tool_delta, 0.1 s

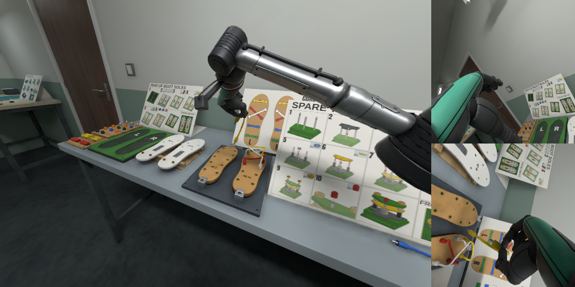R 86 121 455, 65 70 30, -51 12 85, 0, tips 18 38 106, 19 52 108, 7 45 63, -10 43 56, -22 41 51. L -265 -124 219, -7 66 75, 6 76 -65, 96, tips 15 12 123, 21 -106 124, 4 -106 125, -13 -107 122, -28 -104 102. Base. Head -5 8. Camera 329, 1 43 90, 100 -3 0

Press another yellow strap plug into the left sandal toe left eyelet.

R548526487501494496501t502518488i504482487m500499501r500500500l500500500 L500500500500500500500 E499500
